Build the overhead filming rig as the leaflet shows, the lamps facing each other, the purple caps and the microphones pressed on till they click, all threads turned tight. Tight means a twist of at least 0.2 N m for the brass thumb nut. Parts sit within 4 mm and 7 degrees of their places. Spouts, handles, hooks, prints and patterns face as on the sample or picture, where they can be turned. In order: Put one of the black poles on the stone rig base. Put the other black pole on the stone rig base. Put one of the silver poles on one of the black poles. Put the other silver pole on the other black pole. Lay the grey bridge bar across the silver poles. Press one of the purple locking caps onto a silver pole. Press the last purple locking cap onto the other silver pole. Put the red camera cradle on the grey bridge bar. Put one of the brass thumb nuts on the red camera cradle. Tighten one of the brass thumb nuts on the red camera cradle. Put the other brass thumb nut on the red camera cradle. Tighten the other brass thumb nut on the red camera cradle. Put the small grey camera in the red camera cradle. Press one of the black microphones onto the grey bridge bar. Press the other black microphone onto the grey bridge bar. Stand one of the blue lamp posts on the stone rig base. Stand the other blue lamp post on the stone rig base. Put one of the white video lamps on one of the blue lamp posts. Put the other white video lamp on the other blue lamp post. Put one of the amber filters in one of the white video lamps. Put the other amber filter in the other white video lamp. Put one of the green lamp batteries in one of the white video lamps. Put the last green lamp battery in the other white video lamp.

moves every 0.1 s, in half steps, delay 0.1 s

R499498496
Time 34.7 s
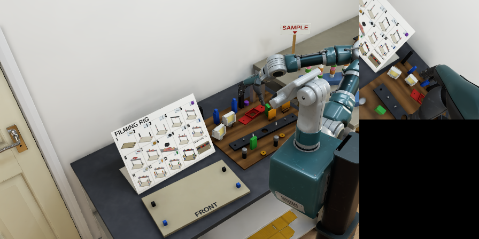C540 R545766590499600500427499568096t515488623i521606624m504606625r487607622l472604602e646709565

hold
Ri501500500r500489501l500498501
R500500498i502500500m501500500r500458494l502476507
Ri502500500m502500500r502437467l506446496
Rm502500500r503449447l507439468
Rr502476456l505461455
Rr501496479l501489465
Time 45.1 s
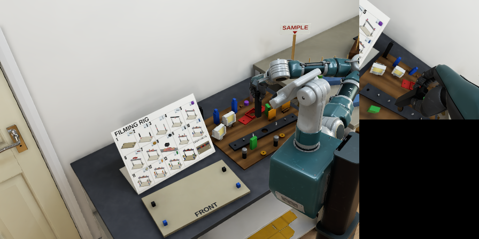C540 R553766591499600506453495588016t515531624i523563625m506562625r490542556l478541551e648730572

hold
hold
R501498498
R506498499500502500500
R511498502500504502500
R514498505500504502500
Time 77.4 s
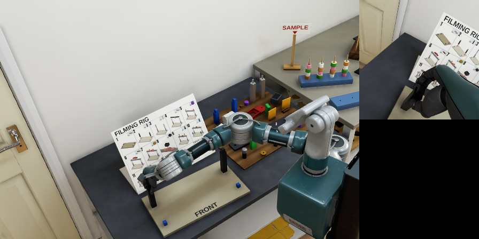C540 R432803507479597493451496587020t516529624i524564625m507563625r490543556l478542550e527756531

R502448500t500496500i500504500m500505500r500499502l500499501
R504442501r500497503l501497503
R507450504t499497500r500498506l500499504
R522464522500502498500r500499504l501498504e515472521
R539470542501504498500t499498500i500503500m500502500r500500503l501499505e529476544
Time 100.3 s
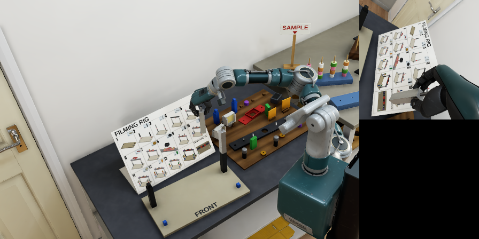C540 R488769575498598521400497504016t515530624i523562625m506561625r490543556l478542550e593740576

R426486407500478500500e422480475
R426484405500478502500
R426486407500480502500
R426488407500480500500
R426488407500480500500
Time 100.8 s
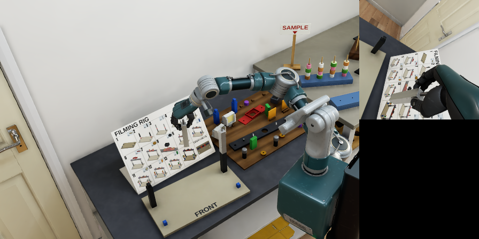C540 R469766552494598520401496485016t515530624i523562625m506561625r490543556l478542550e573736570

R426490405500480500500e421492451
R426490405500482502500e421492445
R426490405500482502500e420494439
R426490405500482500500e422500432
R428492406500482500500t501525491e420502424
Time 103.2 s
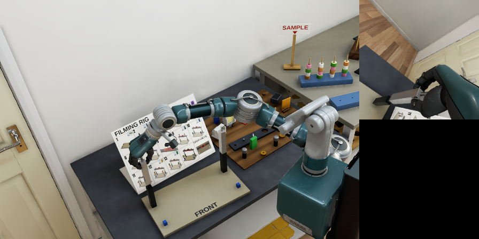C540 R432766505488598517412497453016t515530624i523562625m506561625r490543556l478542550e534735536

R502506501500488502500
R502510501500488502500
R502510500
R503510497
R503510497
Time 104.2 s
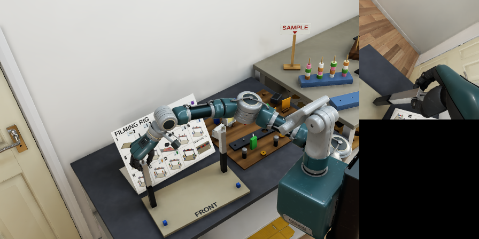C540 R432769506485598516415496447016t515530624i524561625m507561625r490543556l478542550e535738538

R501524498
R501526498502504500500
R500528500
R500524500t503525491i498490497
R502518500500500500500
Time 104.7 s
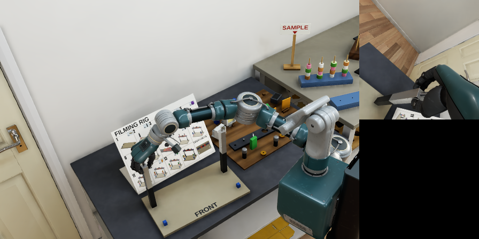C540 R432773506485597517414496449016t514530624i524561625m507561625r490543556l478542550e535739539

hold
hold
hold
R500508498
R500502498t503519494i499492497m499489495
R500500498t501506498i500497499m500496498
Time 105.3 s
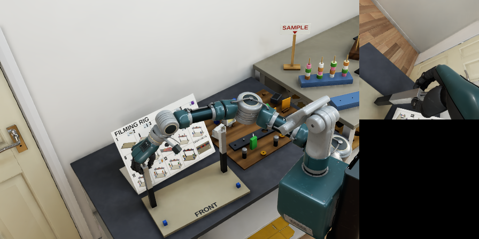C540 R432773506485597517414496449016t514530624i524561625m507561625r490543556l478542550e535739540

R500500500t500499500i500501500m500501500
R502498500
Rt500499500i500502500m500502500
R501496498t500499500i500503500m500502500
R501492498t500496500i500506500m500506500r500499502l500499501
R501470498r500497503l501497503
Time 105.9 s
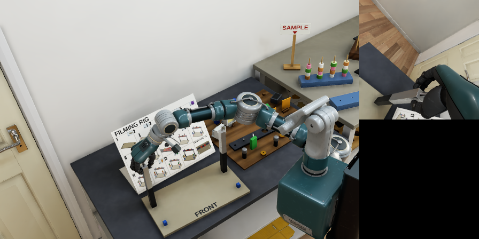C540 R432773506486597517414496449022t514527624i524564625m507564625r490543556l478542550e535739539

R502448500t500498500r500498506l500499504e498472484
R504436499r500499504l501498504
R507438503500502500500t501501500r500500503l501499505
R519448518498510499500r500500502
R536460539498516499500t501498500i500503500m499503500r500500502l500501503
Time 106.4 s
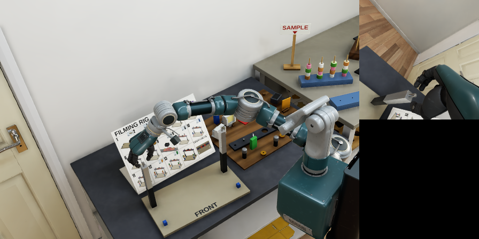C540 R433762506486597517414496449029t514524624i524569625m507569625r490540562l479539556e535733536

R557478565498522499500t500492500i500508500m499509500r500500502l500500502
R570494580498526499500t500486500i500513500m500514500r500500502e569484574
R576508587495530497500t500485500i500514500m500514500r500500502l500500501e578488576
R580518584495530497500r500500502e579496574
R581526579495528497500e580506569
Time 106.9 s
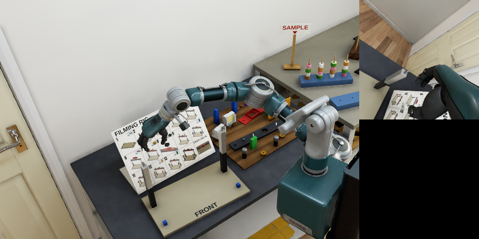C540 R446757522490598517406496467054t515512624i524581625m506582625r490540565l479539559e548728550

R582530575496528499500e583506563
R584532568496530499500e585506554
R586534566496530499500e583508548
R587538564498530499500e584512544
R587542562498530499500e585514539
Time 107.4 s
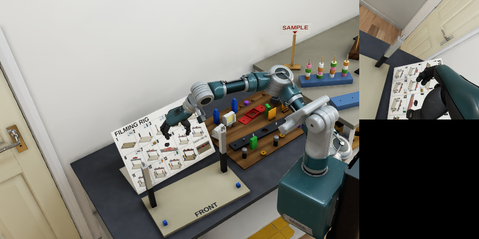C540 R467764541494599514400495492063t515507624i524586625m506586625r490540566l479539560e570729566

R588542559496530499500e586518533
R588544557496528499500e587522529
R590544557496528499500e588524524
R589544555498530499500
R589546555498530499500
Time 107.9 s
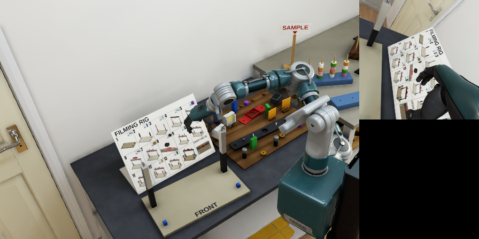C540 R489775557498599512402496518063t515507624i524586625m506586625r490540566l479539560e593734574

R589546555498530499500
R589546555496530501500
R589546555496530501500e588530498
R589546555496530501500
R589546555498530500500
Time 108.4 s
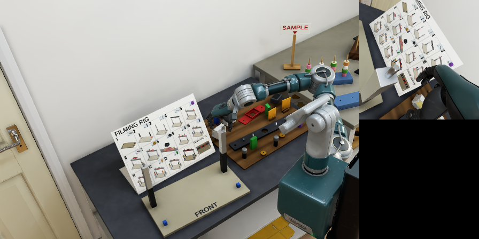C540 R512787572500600509410496543063t515507624i524586625m506586625r490540566l479539560e615742577

R589546555498532500500
R589546555498532500500
R589546555496530501500
R589548555497530503500
R589548555499532502500
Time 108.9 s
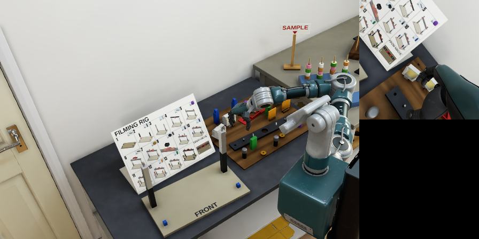C540 R535799587500600506425497566063t515507624i524586625m506586625r490540566l479539560e636752573

R589548555499532502500
R587546555499530502500
R585548554499528502500
R572544544499524502500
R557538534498518500500
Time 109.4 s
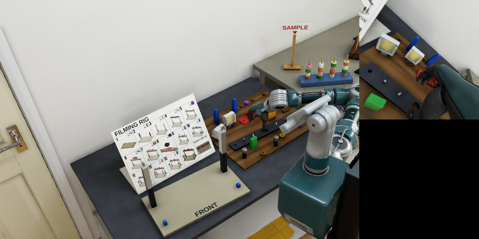C540 R557812601499600503445496583063t515507624i524586625m506586625r490540566l479539560e653760564

R533530519500510500500
R514526507
hold
R500504498
hold
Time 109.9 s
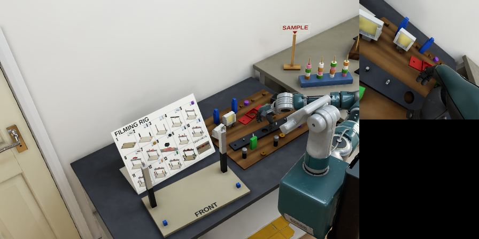C540 R565820606498600503452497588063t515507624i524586625m506586625r490540566l479539560e657762561

hold
hold
R499498496
hold
R497498497
R499498496
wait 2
R500518498t500501500m500499500
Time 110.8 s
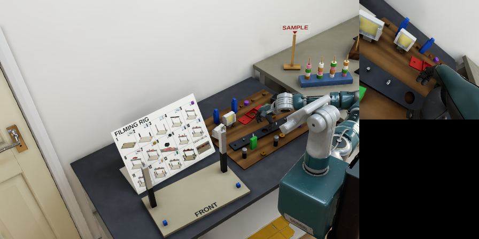C540 R565819606498600503452497588063t515507624i524586625m506586625r490540566l479539560e657762561

R497538497t500504500i500497500m500497500
R497548497t500509500i500491500m500492500
R500540498t500512500i500488500m500488500
R500522498t500511500i500488500m500488500
Rt500506500i500499500m500497500
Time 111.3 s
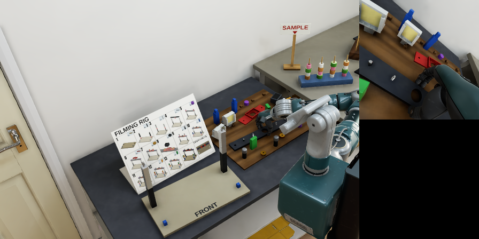C540 R564828606498600503452497588047t515515625i524577625m506577625r490540566l479539560e656762562

R501502496t501512498i499495499m500497498r500500499l500500499
Rt502525495i498490498m500491497r500500497l501500497
Rt503534490i498483496m500485495
Rt503532491r500500497
Rt503534490i498480496m499482495r500500497l501500497
Rt503533490
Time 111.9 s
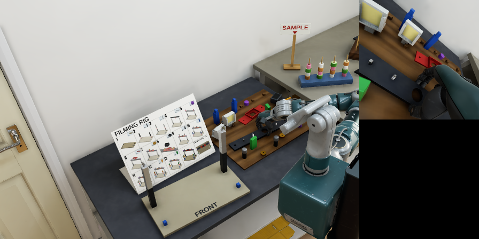C540 R564828606498600503452497588044t515518624i524577625m507577625r490540563l479539557e656762562

Rr500500497
R501490498r500500497l500500498
R501472498
R495458497
R486454491t503534490i499481496r499501498l500501498
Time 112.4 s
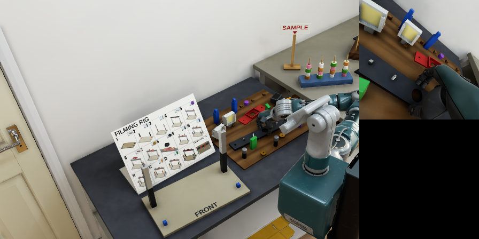C540 R564827606499600502452497588044t515517624i523576625m506576625r491540559l479539553e656762562

R471450482
R452436472
R438426463
R428420457i498482496r500502499l500501499
R426420456e438458533
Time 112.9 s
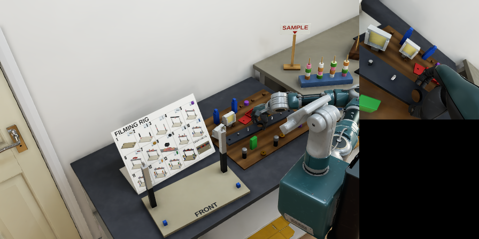C540 R556813602498600503452497588044t515517624i524576625m506576625r490541557l479540552e651760565

R425420454
R425420454
R424424450
R424426450
R423428446
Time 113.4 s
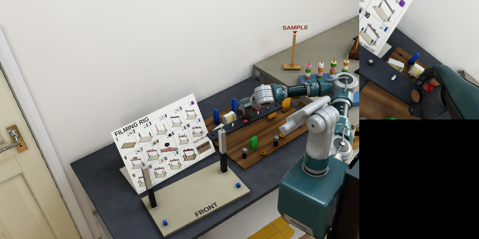C540 R537794590498600503452497588044t515517624i524576625m506576625r490542556l478541551e633749573

R425430444
R424432442e417448505
R426434438e413444498
R425436436e414446492
R427440433e412452486
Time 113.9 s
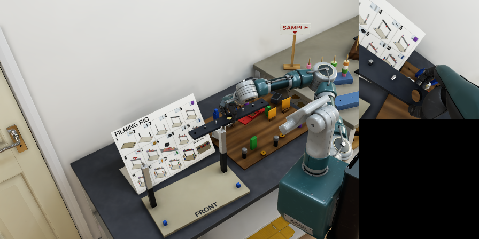C540 R518777577498600502452497588044t515517624i524576625m506576625r490542556l478541551e611736576

R426440431e411456480
R426442429e410456474
R425448427500502502500e410458468
R424452423e411462462
R426458421e411466455
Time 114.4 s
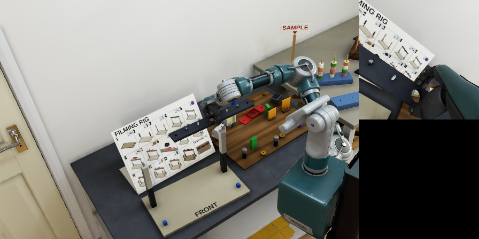C540 R499763560498600502452497588044t515517624i524576625m506576625r490542556l478541551e588724570

R427466417e412470451
R428472414500500500500e413476447
R428482412e414482442
R430490412e418488439
R440498422e429494445
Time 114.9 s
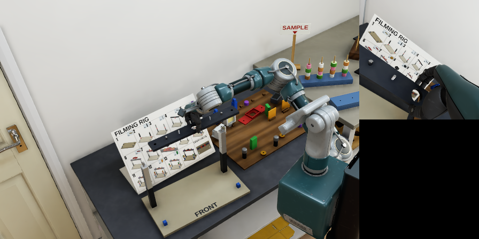C540 R481756539498600502453497588044t515517624i524576625m506576625r490542556l478541551e566717556

R457504438e447500457
R475512463500502500500e467504475
R490520482
R497520497
R500510500
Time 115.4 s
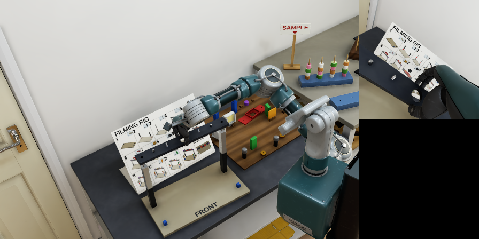C540 R470758526499600502453498588044t515517624i524576625m506576625r490542556l478541551e554716547

hold
hold
hold
hold
R501500498
R502504500499498502500
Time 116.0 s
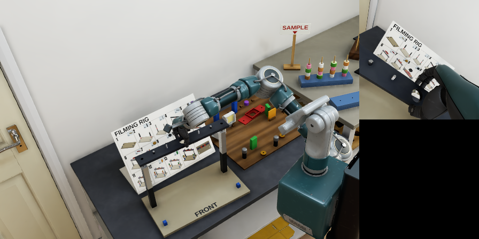C540 R470760526498600502453498588044t515517624i524576625m506576625r490542556l478541551e553717547

R502506500
R502508500
R501508496
R501508496t502534490m500484495r500501500l500501500
R499508496
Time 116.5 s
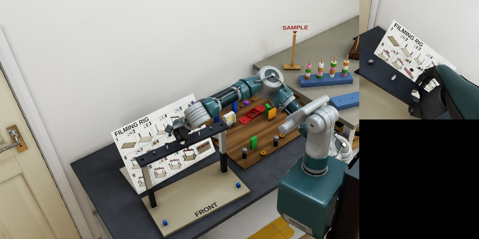C540 R471762526497600501453498588044t515517624i524576625m506576625r490542556l478541551e554718549

R500508498
R501506498
hold
hold
hold
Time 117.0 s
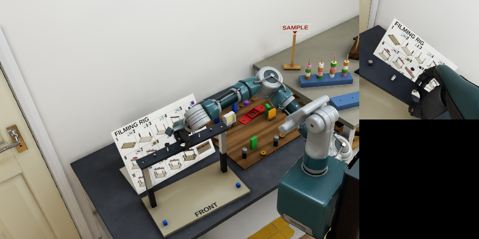C540 R471764526497600501453498588044t515517624i524576625m506576625r490543556l478542551e554719549

R499506496500500498500
R499516496
R499522496
R501518498
R501510498
